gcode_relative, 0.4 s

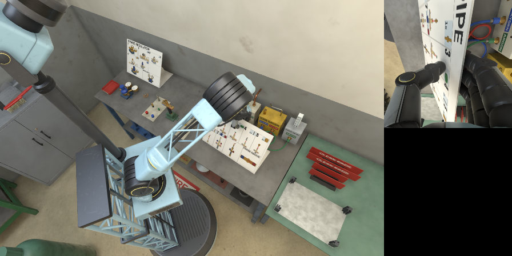R 622 232 229, -5 -3 -100, 86 50 -6, 0, tips 0 -16 174, 30 5 177, 0 5 177, -30 5 177. Base. Camera 278 -404 1344, 6 55 -84, 94 -32 -15

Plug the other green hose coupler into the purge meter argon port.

G91 G1 X13.7 Y14.3 Z0.7 A1.7 B-2.2 C3.1 S0.0
M100 (middle) 0.0 -1.4 -0.5
